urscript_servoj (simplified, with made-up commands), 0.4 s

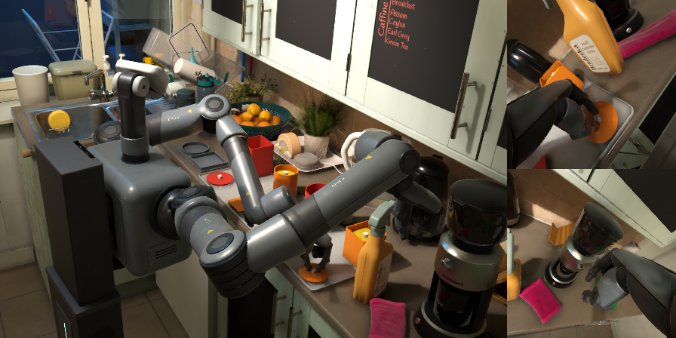R joints 102 132 -80 99 -88 81 -158, 401 -551 1215, 0 0 -100, 82 -57 0, 8, tips 17 29 123, 25 63 125, 6 44 75, -13 41 66. L joints 107 10 -98 101 58 -60 101, 427 -261 940, 0 0 -100, -89 46 0, 1, tips 15 -33 123, 24 -56 125, 6 -44 71, -13 -40 63. Torso joints 635. Base. Camera -444 -1088 1826, 55 70 -45, 80 -60 4
right: servoj([1.7838, 2.3115, -1.3954, 1.7228, -1.5445, 1.4222, -2.7514])
right: rq_move(234)
right: set_thumb([0.017, 0.029, 0.123])
right: set_index([0.025, 0.063, 0.125])
right: set_middle([0.006, 0.044, 0.075])
right: set_ring([-0.013, 0.041, 0.066])
left: servoj([1.8750, 0.1796, -1.7161, 1.7597, 1.0073, -1.0539, 1.7671])
left: rq_move(253)
left: set_thumb([0.015, -0.033, 0.123])
left: set_index([0.024, -0.056, 0.125])
left: set_middle([0.006, -0.044, 0.071])
left: set_ring([-0.013, -0.040, 0.063])
set_torso([0.635])
set_base([0.000, 0.000, 0.0000])

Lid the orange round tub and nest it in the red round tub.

right: servoj([1.7837, 2.3101, -1.3949, 1.7221, -1.5448, 1.4230, -2.7509])
right: rq_move(235)
right: set_middle([0.006, 0.044, 0.074])
left: servoj([1.9362, 0.2957, -1.6460, 1.8347, 1.1066, -1.0777, 1.6895])
left: rq_move(255)
left: set_thumb([0.018, -0.038, 0.122])
left: set_index([0.024, -0.050, 0.123])
left: set_middle([0.006, -0.044, 0.067])
left: set_ring([-0.013, -0.041, 0.059])
set_base([0.000, 0.000, 0.0002])
